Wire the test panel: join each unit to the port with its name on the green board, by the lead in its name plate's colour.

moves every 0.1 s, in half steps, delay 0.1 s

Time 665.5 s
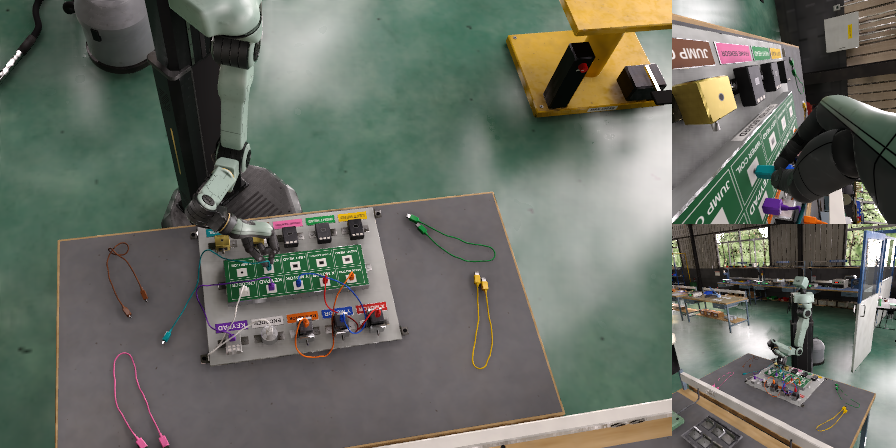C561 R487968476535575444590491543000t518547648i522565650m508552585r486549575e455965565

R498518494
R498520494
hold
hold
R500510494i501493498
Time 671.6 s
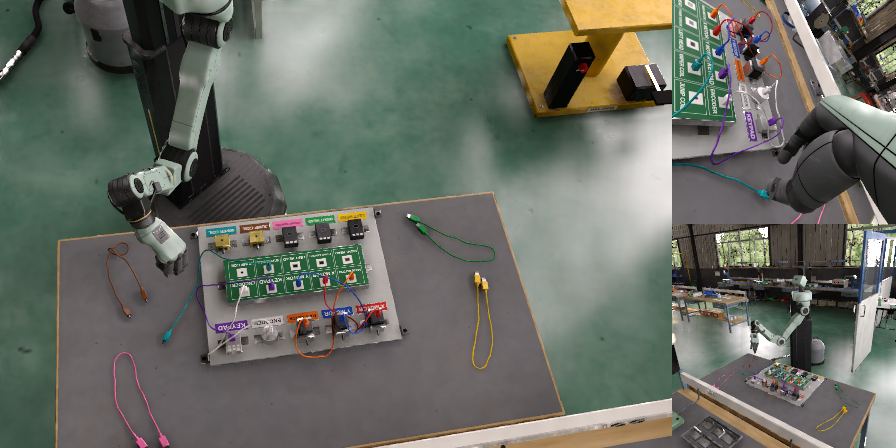C561 R423937453492598483581497441011t519535649i521577650m508553590r486548580e418939539

R499506468526548491500
R497508468524550493500
R497510470522552493500
R497514474522552495500
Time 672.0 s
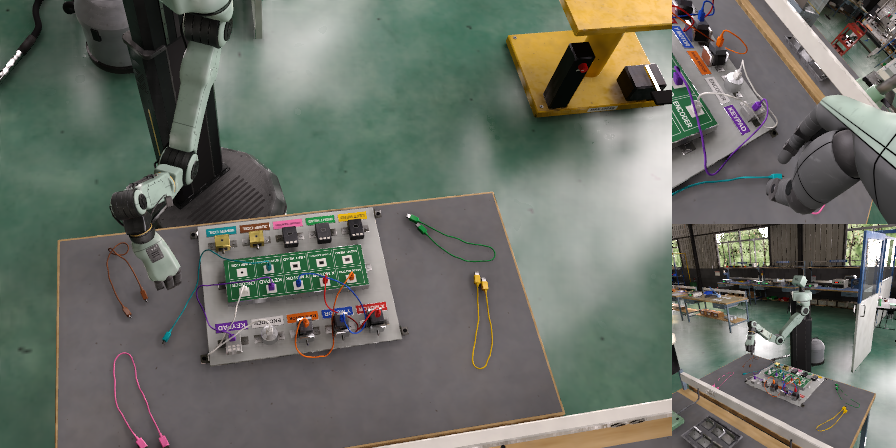C561 R423938447496600505557506418012t520534649i521577650m508553590r486548580e420932532

R497516474520552495500
R497518476518554497500
R495518478516554499500
R497520480512554498500
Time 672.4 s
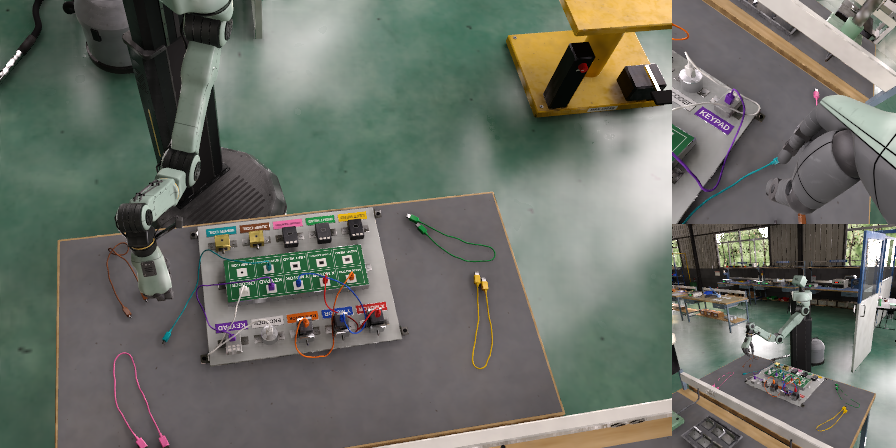C561 R422942442508597523515522403012t520534649i521577650m508553590r486548580e422928528

R497522480510556498500
R497524484510556500500
R497524486508556502500
R498526488504556504500
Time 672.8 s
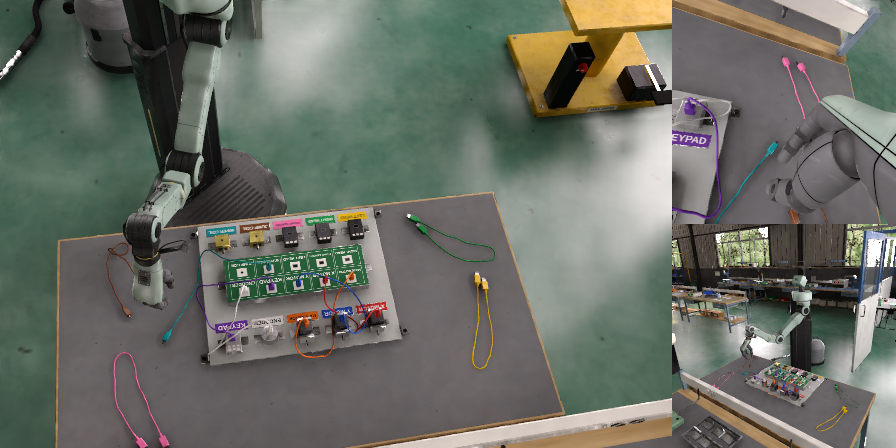C561 R422947438519595526474530408012t520534649i521577650m508553590r486548580e425926526

R498526490502558506500
R500526492500558506500
R500526492496556506500
R502528494494556508500
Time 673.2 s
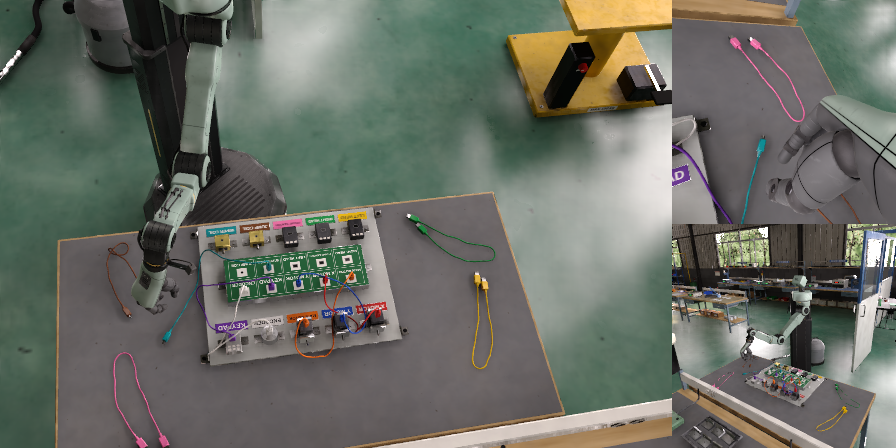C561 R422953435526595516436530429012t520534649i521577650m508553590r486548580e430928526

R502528496492556510500
R502528498488554510500
R504530500484554511500
R506532502482552511500
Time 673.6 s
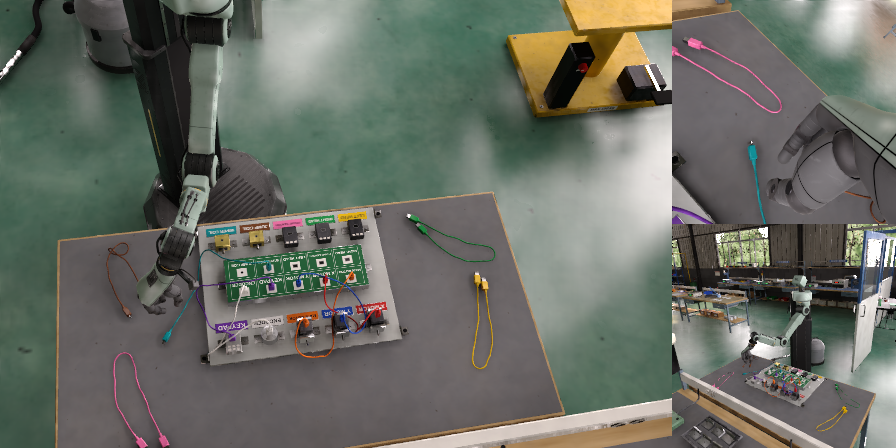C561 R422959433523597498410520461012t520534649i521578650m508553590r486548580e436931529

R506530500477550513500
R506532502475550513500
R506532502471548513500
R506534504469546515500
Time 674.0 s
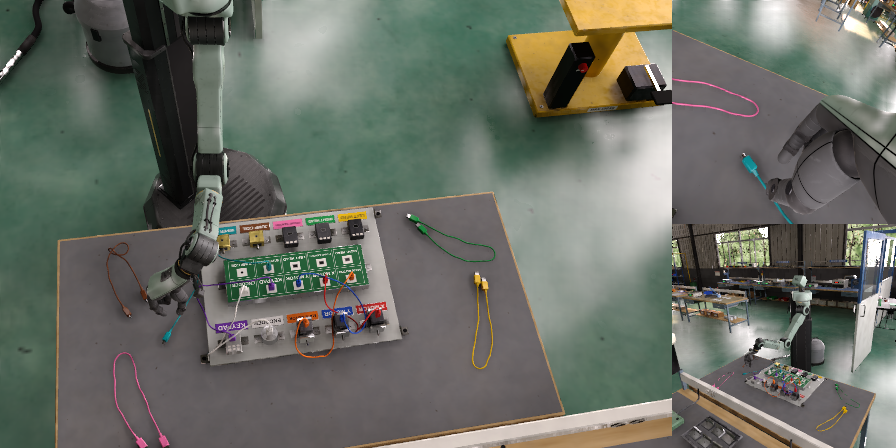C561 R422966432508596474400507497012t520534649i521578650m508553590r486548580e443937533

R508536504467544515500
R508536504463540513500
R508532504465534513500
R506524504474526511500
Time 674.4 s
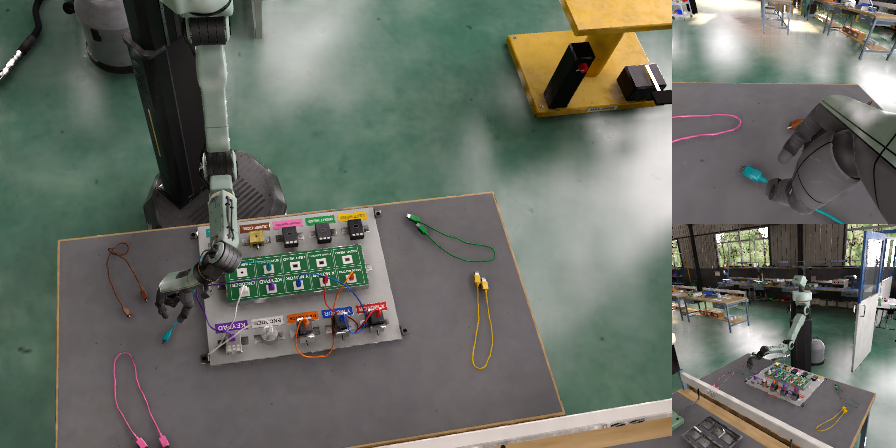C561 R423973432489587453403501524012t520534649i521578650m508553590r486548580e448941539

R504516502482516507500
R500508502492508502500
R500502502498502500500
hold
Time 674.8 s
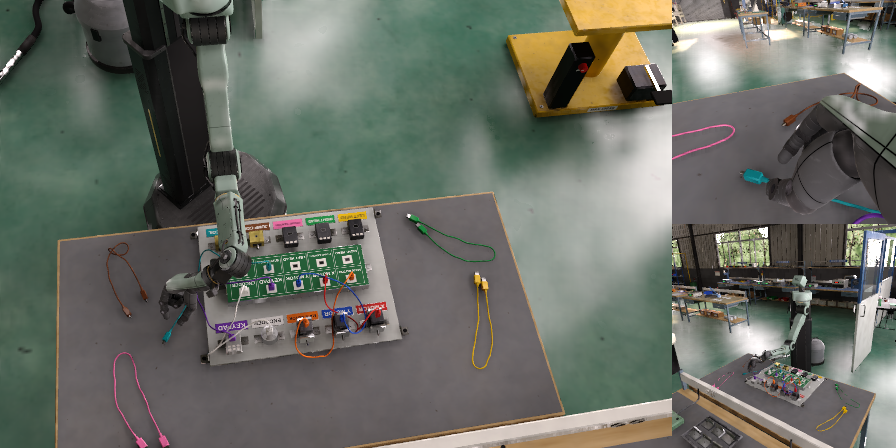C561 R423976432477579443407500538012t520534649i521578650m508553590r486548580e451943541

hold
R498504494
R494508488500502500500
R491514480
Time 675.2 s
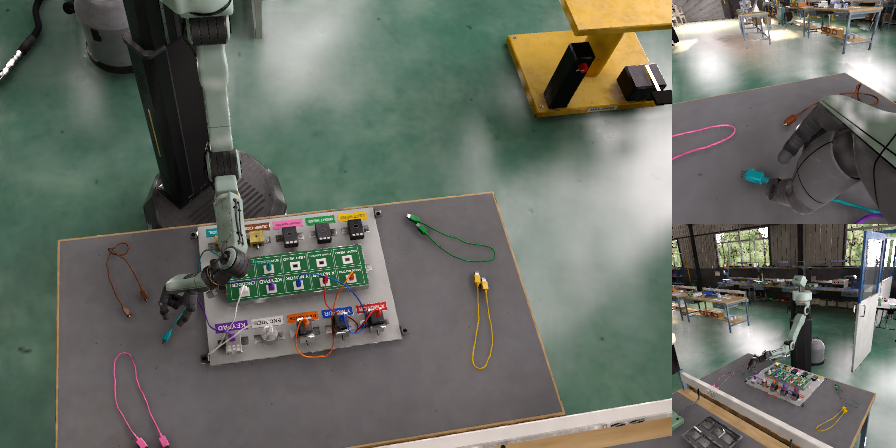C561 R423977432477579443407500538012t520534649i521578650m508553590r486548580e451942540

R489518472500502500500
R489520472500504498500
R489518474
R491516480
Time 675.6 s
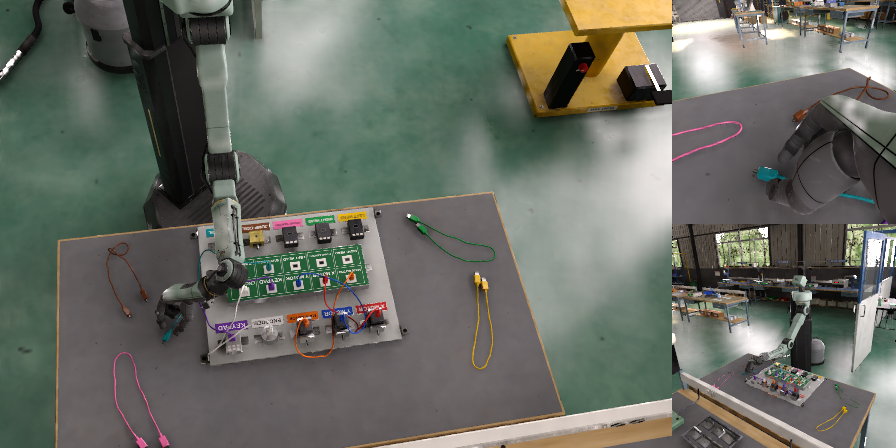C561 R420981426476579444408500540012t520534649i521578650m508553590r486548580e451937535

R494514488500500500500
R498510494
R498506498
hold
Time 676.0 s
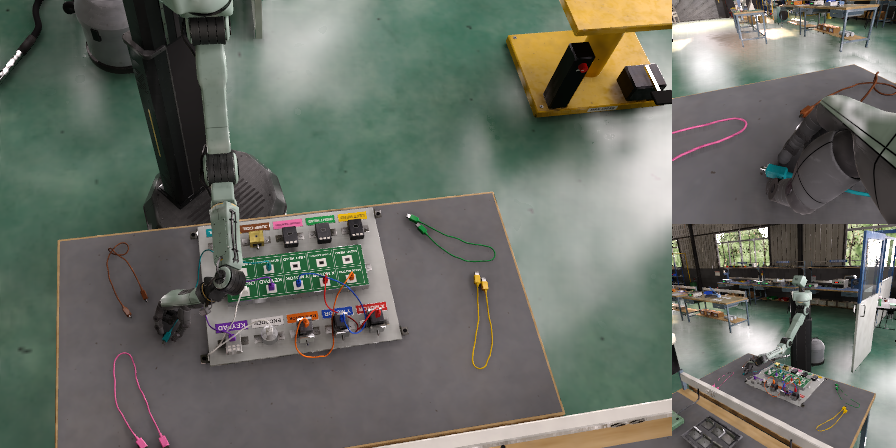C561 R419984423475579443408500540011t520534649i521578650m508553590r486548580e450933531

Rt499500500
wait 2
Rt499504500i500497500
Rt499505500i500495500
hold
Rt499505500i501495500
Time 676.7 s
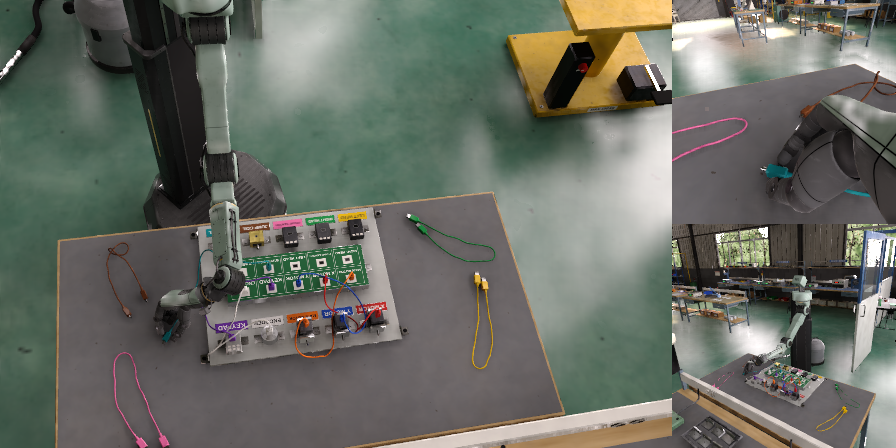C561 R419984423476579443408501540008t520536649i521575650m508553590r486548580e450933531

Rt499505500i501495500
Rt499505500i501495500
Rt499501500i500499500
Rt499507498i500494498m500500499r500500499
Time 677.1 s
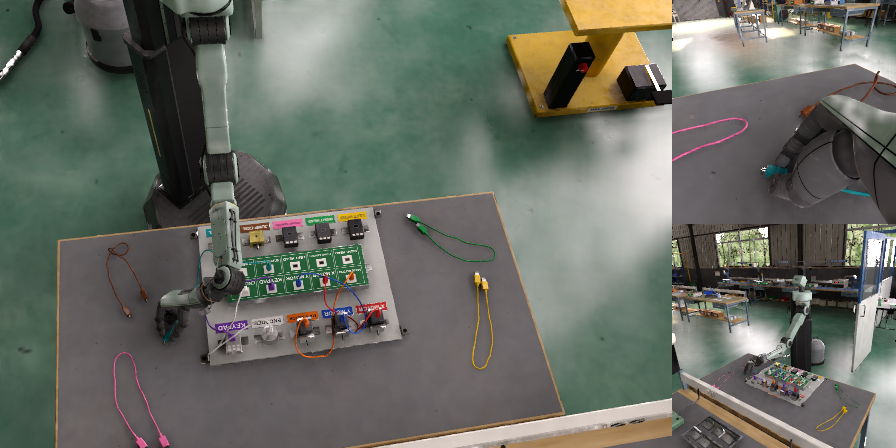C561 R419983423476579443408501540002t521540650i522570651m508553590r486548580e450933531

R500504500t500512496i502489496m500499496r500500496
Rt500516494i502485494
Rm500500496r500500496
Rt500516495m500500496r500500497
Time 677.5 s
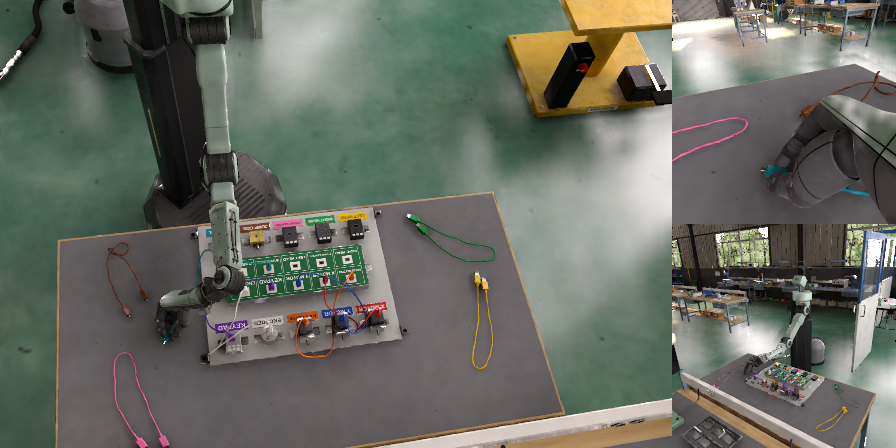C561 R419984423476579443408501540000t521541649i522568650m508552586r486548576e450933531

Rm500500496r500500497
Rm500500496r500501497
hold
R500498502m500500496r500501497
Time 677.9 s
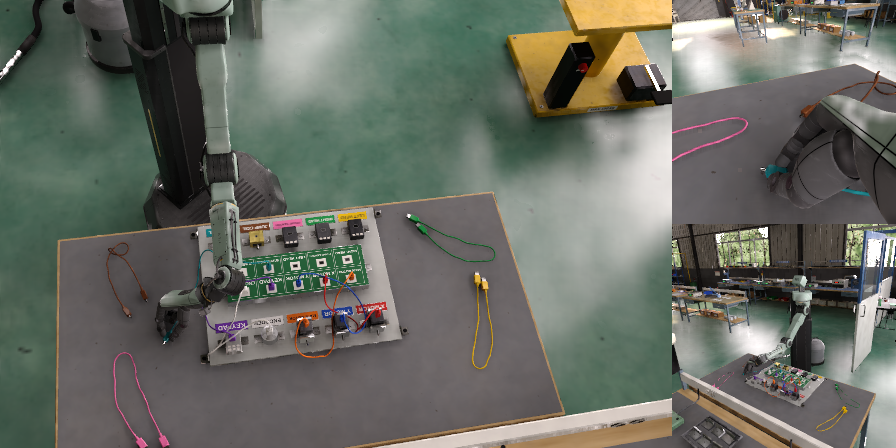C561 R419984423476579443408501540000t521541649i522568650m508552581r486549572e450933531

R500492502
R500480500504498500500t500511497i502490497m500500497r500501497
R500462502508490496500t500507498i501494498m500501498
R500448506514480493500r500502498
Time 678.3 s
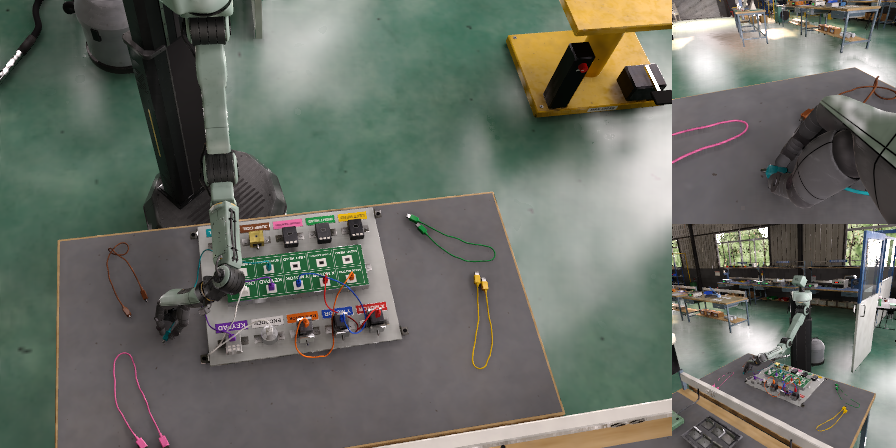C561 R419981423477580445408500539001t520541648i522569650m508553578r486550569e450933531

R498442508524470491500t501508498i501492498m500501499
R498440508528462491500
R500446512528458489500t501507498i501492498
R503452518526454489500t501508498
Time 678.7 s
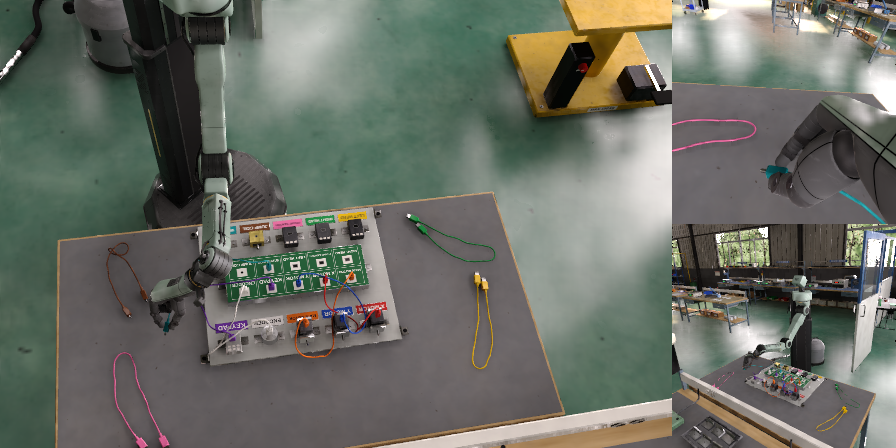C561 R420968426495590457401502515001t520541649i522570650m508554576r486552567e446936533

R505452520524450491500t501509498i501490497
R507452524522448491500t501508498i501492497
R511456528520446493500t502509498i502490497
R513460533516444495500t502511497i502489497
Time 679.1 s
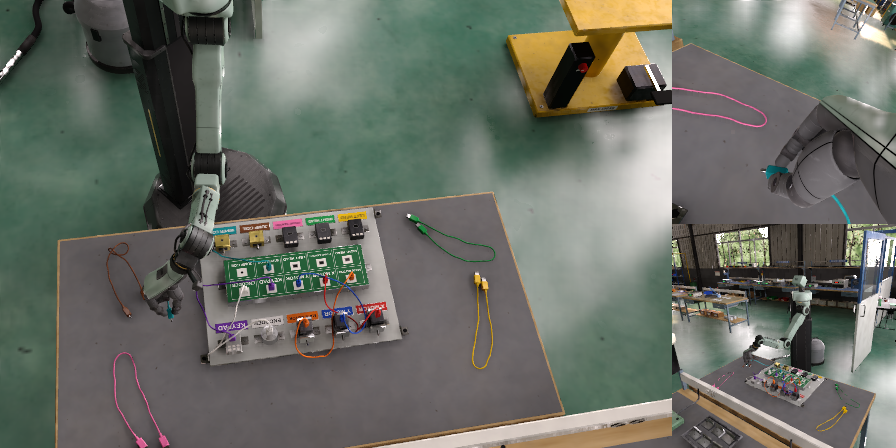C561 R422958431515596476403510478001t520541649i521569650m508554576r486552567e441937534

R515464535514444495500t502513496i502488496
R515468537512444496500t502514496i502486495
R518474539508442498500t501516495i502485494
R520476541506442500500t502516495
